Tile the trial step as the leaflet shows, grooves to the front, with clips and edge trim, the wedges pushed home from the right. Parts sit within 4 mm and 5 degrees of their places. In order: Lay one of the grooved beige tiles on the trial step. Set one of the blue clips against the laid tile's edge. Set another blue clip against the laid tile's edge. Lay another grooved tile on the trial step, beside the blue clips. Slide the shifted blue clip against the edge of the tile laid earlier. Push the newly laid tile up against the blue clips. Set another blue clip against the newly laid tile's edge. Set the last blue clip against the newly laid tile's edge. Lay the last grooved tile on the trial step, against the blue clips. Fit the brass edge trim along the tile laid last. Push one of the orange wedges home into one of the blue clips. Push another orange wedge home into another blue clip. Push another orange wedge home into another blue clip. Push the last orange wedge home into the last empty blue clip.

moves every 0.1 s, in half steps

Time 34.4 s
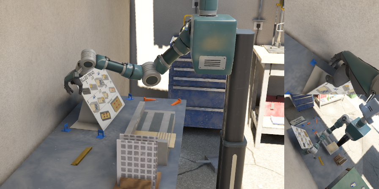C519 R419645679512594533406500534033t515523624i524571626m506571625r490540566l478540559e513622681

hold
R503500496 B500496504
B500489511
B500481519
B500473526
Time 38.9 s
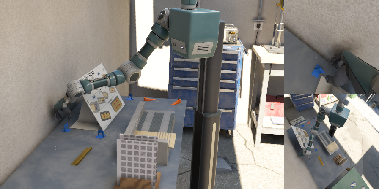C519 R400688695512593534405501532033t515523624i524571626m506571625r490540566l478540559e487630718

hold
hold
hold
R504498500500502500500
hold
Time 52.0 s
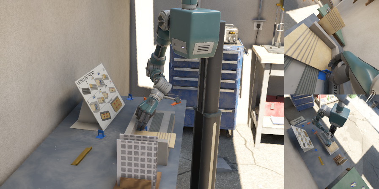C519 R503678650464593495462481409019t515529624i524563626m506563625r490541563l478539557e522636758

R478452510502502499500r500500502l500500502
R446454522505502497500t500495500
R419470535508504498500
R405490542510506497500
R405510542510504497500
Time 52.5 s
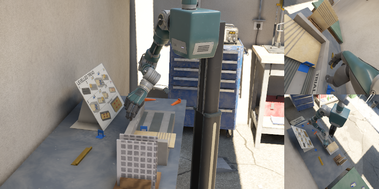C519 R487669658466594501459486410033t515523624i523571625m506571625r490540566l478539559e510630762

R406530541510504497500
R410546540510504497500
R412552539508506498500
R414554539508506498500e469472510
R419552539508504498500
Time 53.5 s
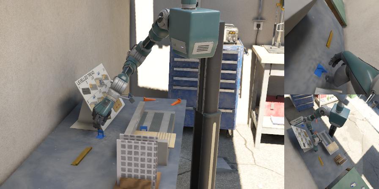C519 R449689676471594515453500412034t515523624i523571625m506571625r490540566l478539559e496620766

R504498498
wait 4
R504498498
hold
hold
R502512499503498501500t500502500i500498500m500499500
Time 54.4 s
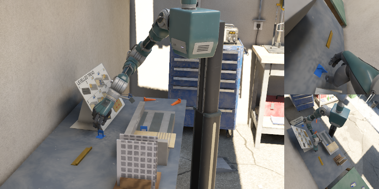C519 R449689675470594515453500412033t515523624i523571625m506571625r490540566l478539559e496620766

R500526500503496501500t500505500i500496500m500496500
R500530500501496502500i500496500
R503528501t500504500i500496500m500496500
R504520500t500504500i500496500m500496500
R504512498i500496500m500496500
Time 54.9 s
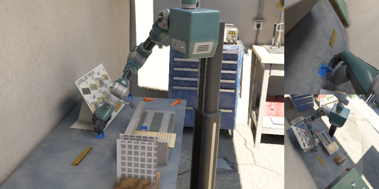C519 R449695675470594516455500411021t515529624i523565625m506565625r490540566l478539559e497622765

Rt500503500i500495500m500496500
Rt500503500i500495500m500496500
Rt500503500i500495500m500496500
Rt500504500i500495500m500496500
Rt500504500i500495500m500496500
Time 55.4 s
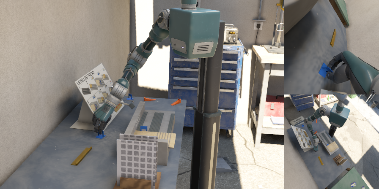C519 R449696675469594516455500411010t516533624i523558625m506560625r490540566l478539559e497622764

Rt499504500i500495500m500496500
Rt499504500i500495500m500496500
Rt500504500i500495500m500496500
Rt500504500m500496500
Rt500499500i500499499m500496500
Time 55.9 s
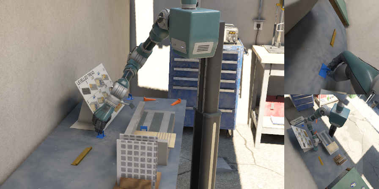C519 R449696675470594516455500411000t515538625i524552626m506554625r490540566l478539559e497622764

Rt501505498i499497499m500499499
Rt501512496i499495498m500497498r500500497l501500498
Rt502516494i498493497m500496497
Rr500500497l501501497
Rt502514495i498492497m499494497r500500497
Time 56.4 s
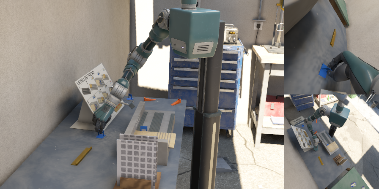C519 R449696675469594516455500411000t515540624i524552625m507554625r490540563l479540557e497622764

Rl500500498
R504484500r500500497l500500498
R504464500
R516440496501498502500r500501497l500501498
R535422488501496502500
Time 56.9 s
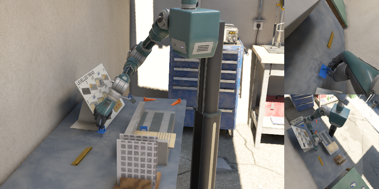C519 R450689675469594516456500410000t515539624i524551626m506553625r490541559l479540554e496620767

R559420484499496503500r500501498l500501498
R578430480497494504500
R589438479497494504500r500501498l500501498e513500511
R592440477497494504500
R594444476497492504500
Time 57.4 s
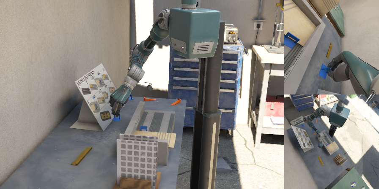C519 R470670670465593512460497408000t515539624i524551626m506553625r490542556l478542551e499619770

R598450474497492504500
R602466474497492506500
R606484472497492506500
R607500474496492505500
R607512474496492505500e558536482
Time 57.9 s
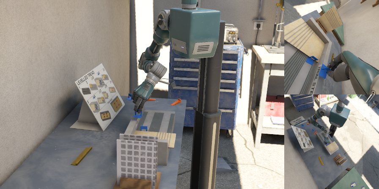C519 R497662664460592505467492406000t515539624i524551626m506553625r490542556l478542551e511629765

R607524474496492505500e560532481
R607528474497492504500e563528482
R603532476497492504500e564520484
R595534478496494505500e559516486
R567538484497494504500
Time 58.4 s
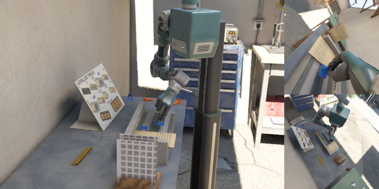C519 R526670657456590499475486404000t515539624i524551626m506553625r490542556l478542551e528636760

R532540492
R510528497
hold
R501502497
R501500497
hold
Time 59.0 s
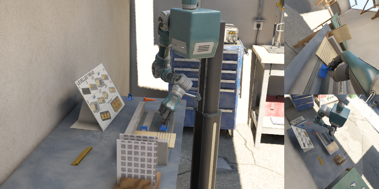C519 R529675656456590498476486404000t515539624i524551626m506553625r490542556l478542551e531637760

hold
R499500498
R497502499
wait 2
R501500497
hold
R500502496498500501500
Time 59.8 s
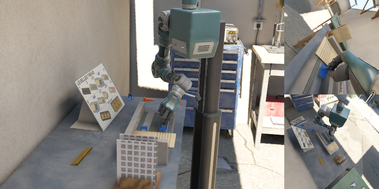C519 R528675656456590498476486404000t515539624i524551626m506553625r490542556l478542551e530637760

R499510489
R498516488499500503500
R499516489499500503500
R501510493
R501506497499500498500
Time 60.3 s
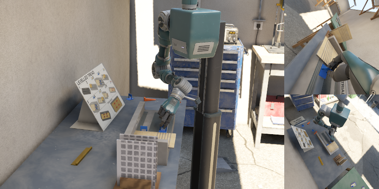C519 R528678654454589497476485404000t515539624i524551626m506553625r490542556l478542551e531638758

R502502499499500494500
R500500500499500489500
R497502499498500488500
R496504500498500488500i497491496m500494497r499501500
R496504500499500489500
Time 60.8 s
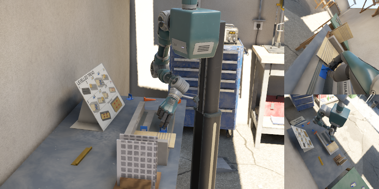C519 R527679654462593496475485404000t515540624i524551625m506554625r490542556l478542551e528637760

R499504498499500494500
hold
hold
R499502494
R499502489
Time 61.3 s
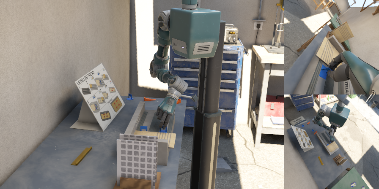C519 R527679654465594495474485404000t514539624i524551625m506553625r490543556l478542551e527636760

R497502481
R497502474
R496502472
R496502475
R497502481
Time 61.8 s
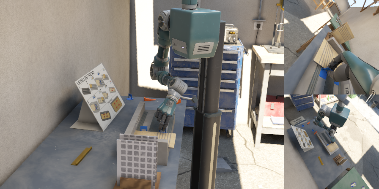C519 R526679648465594495475486404000t514539624i524550625m506553625r490543556l478542551e528639754

R497502486
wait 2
Ri498493497
hold
R500502496t502511497i499495498m500496498
Rt501504499i500498499m500499499
Rt500499500i500501500m500501500
R498494496i500502500m500502500
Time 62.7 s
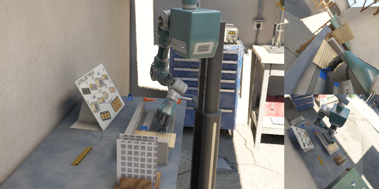C519 R526679647465594495475486404000t514537624i524551625m506553624r490543556l478542551e528640753

R499486498t500499499i500502500m500502500e489498501
R500488500t500499499i500503500m500503500
Rt500495499i500507500m500506500r500499501l500499501
Rt501493500i500510500m500507500r500499502
Rt501495501m500506501r500498506l501498505
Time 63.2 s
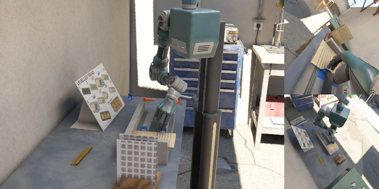C519 R525677647465594495475485404012t514532624i524558625m506560624r490542557l478541552e527640753

Rt501499501r500499504l501499503
R502500499r500498504l501499505
Ri500501500r500498503l500499504
R504500498r500499503l500499504
hold
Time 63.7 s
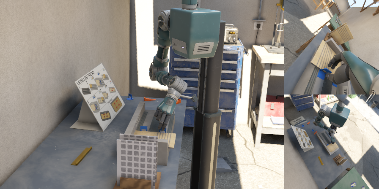C519 R526677647465594495475486404017t515531625i524563625m506563625r490539564l478539558e527640753

Rr500501502
hold
hold
R496480497t500494500i500505501m500505500
R486460491500498500500t500491500i500509501m500509500
R462460475502498499500i500508500
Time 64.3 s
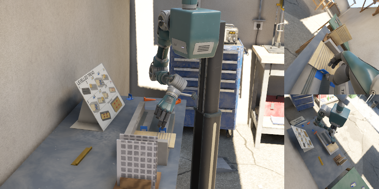C519 R525673646465594495475485404027t515526625i524568626m506568625r490540566l478539559e526640752

R435470460503498501500
R419474451503496501500
R411474448504494500500e427496449
R408474447e424492448
R408476447502496499500
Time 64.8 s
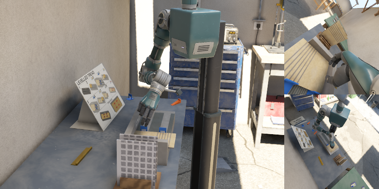C519 R503666634465594497478489403035t515522625i524572625m506572625r490540566l478539559e510640739

R411476448504496500500
R412474447504496500500
R412474447503496501500
R412474450503496501500
R414476451503496501500
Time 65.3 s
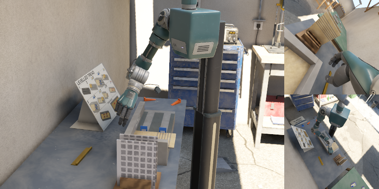C519 R478659620466594499482493402035t515522625i524572625m506572625r490540566l478539559e494634725

R421476454502496499500
R439482463
R459488474501498502500
R483494489
R498496496
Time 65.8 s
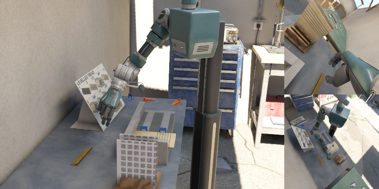C519 R463655612466594500485495401035t515522625i524572625m506572625r490540566l478539559e486629716

hold
hold
hold
R502500499
B498502500
B493507499
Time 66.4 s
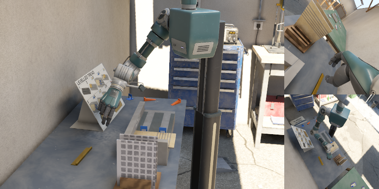C519 R464655612466594500485494401035t515522625i524572625m506572625r490540566l478539559e486629716

R504498498500500500500 B486515497
B478523496
R510498497 B471530495
B464535494
B460540493
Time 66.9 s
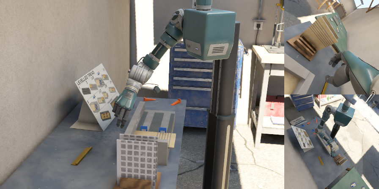C519 R482655606466594500483494402035t515522625i524572625m506572625r490540566l478539559e503629710

B457544492
B454546491
B453547491
B453548492
B454547492
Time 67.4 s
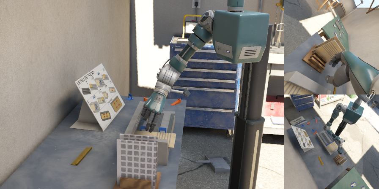C519 R513655595466594501480494402035t515522625i524572625m506572625r490540566l478539559e536629700

B456544492
B460540493
R500500500 B465536494
B470530495
B476524496
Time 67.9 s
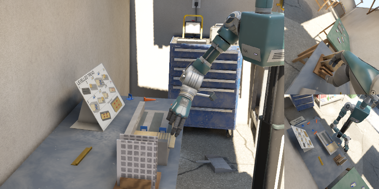C519 R536655586466594502477494403035t515522625i524572625m506572625r490540566l478539559e564629689

B483517497
B491509498
hold
hold
hold
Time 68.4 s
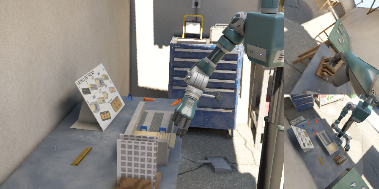C519 R540655585466594502477494403035t515522625i524572625m506572625r490540566l478539559e570629687

hold
hold
hold
hold
hold
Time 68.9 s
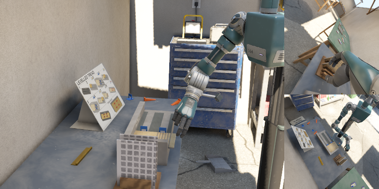C519 R540655584466594502477494403035t515522625i524572625m506572625r490540566l478539559e570629687

hold
R485490490
R464480481502498499500
R444470471
R427462467503498501500
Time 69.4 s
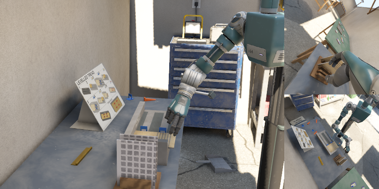C519 R533651581467594503478495403035t515522625i524572625m506572625r490540566l478539559e566625682

R421458463503496501500
R418462462503496501500
R417470461503496501500
R416480459503496501500
R417488461503496501500
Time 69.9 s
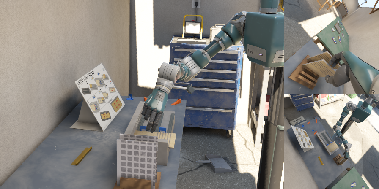C519 R510643571467594505481499402035t515522625i524572625m506572625r490540566l478539559e557612668

R425494466
R445502475501498502500
R469508485
R490508494
hold
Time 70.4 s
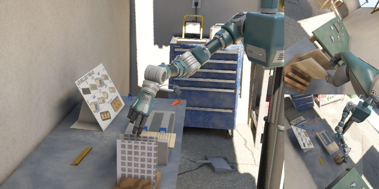C519 R497644565467594506483500401035t515522625i524572625m506572625r490540566l478539559e554604658

R503500501
hold
R503502501t500505500i500498500m500497500
R501518502501500502500t500507500i500496500m500495500
R499534503504500503500i500496500m500495500
R501540502t500506500i500496500m500495500
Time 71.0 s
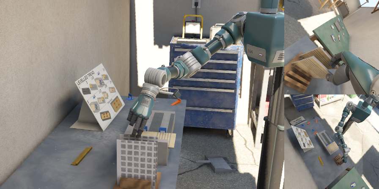C519 R496647565466594506483500401027t515527625i524569625m506568625r490540566l478539559e555605658

R501536502t500505500i500496500m500495500e501500497
R503526501t500504500i500496500m500495500e496494500
R503514501t500505500i500495500m500495500e496492500
R503504501t500505500i500495500m500495500
Rt500505500i500495500m500495500
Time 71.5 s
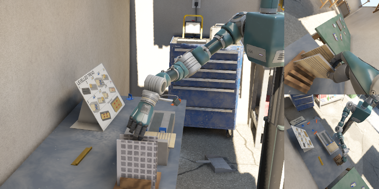C519 R496654566465594507483501401011t515535625i524562625m506560625r490540566l478539559e555605658

Rt500505500i500495500m500495500
Rt500505500i500495500m500494500
Rt500500499i500495500m500500499
Rt500502499i500498500m500498499
Rt502521492i498493497m499491495r500500499l501501499
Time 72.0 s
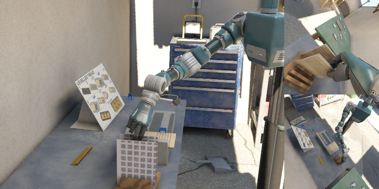C519 R496654566465594507483501401006t515536625i524556626m506557626r490540566l478539559e555605658

Rt504536484i497487494m499484492r500500497l501500497
Rt506544474i496480490m498479488l501500497
Rt506542475r500500497l501500497
Rm496478488r500500497l501501497
Ri501479490
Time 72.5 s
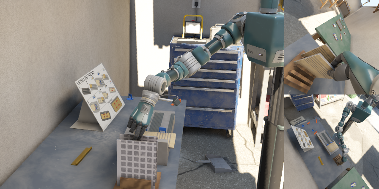C519 R496654566465594507483501401001t515540624i518556625m507556625r490540561l479539555e555605658

R502498499501500502500r500501497l500500498
Rm498478487r500501497l500500498
R504488500
R504470500
R504436500t504541475i497480490r500501498l500501499
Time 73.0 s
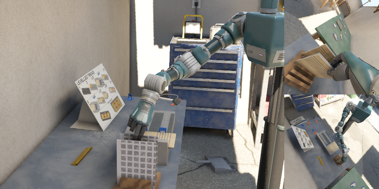C519 R496652566465593508484502401001t516540624i522556625m506556626r490541558l479540553e554604659

R507404501500498500500
R515390508504494498500
R521388518510490497500t504542475i493483492r499501499l500501499
R529404532518484499500
R535434547525480500500
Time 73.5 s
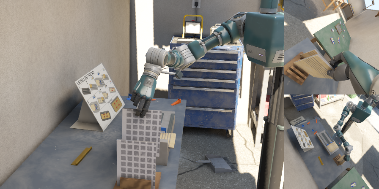C519 R499626570465593511491508401001t515539625i524556625m506556626r490542556l478542551e548596663

R537468560530478502500i496481491m499479488r500501500
R535490565533476503500
R536498567533476503500i499479489m499481488e485484531
R536502567533478503500i502476488m500482489e487484530
R536504567533478503500t500540476m500484490
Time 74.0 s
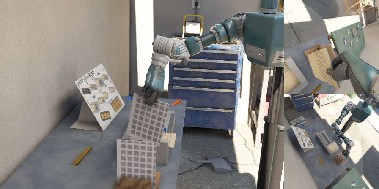C519 R507622586459587527508533406000t520541624i518559625m505553624r490543556l478542551e544592672

R538504566533478503500
R539506563532476505500t496541476i496477489
R539510563533476507500
R539512563532476508500
R540516560530476509500
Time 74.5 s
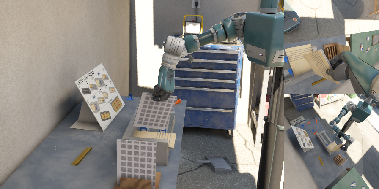C519 R517625606446573542526562426000t520540625i524558625m505552624r490543556l478542551e543591681

R540520560529474512500t495542475i496478490m500485491
R541522560528474514500
R541522560525474513500
R541524560525474513500t493540475i499475488
R541524560528474514500i499473487m498485491
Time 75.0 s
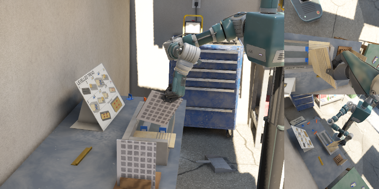C519 R526630623427555541532580450000t521541625i520559626m507552625r490543556l478542551e543592692

R540524558528474514500t491540475i499474487
R540524558526474515500i497476489
R540524558525474516500i496478490
R539526559523472517500
R536528558523472517500
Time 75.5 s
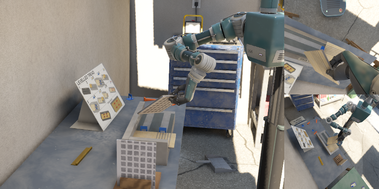C519 R534636637413537532530592475001t520539625i524558625m507553625r490543556l478542551e545593702

R533530557521472518500t491542474i495481491m498484491
R530532556520472521500i494483492
R529534555517472523500
R527536554516470521500
R526536552514470522500i498477490e512498539
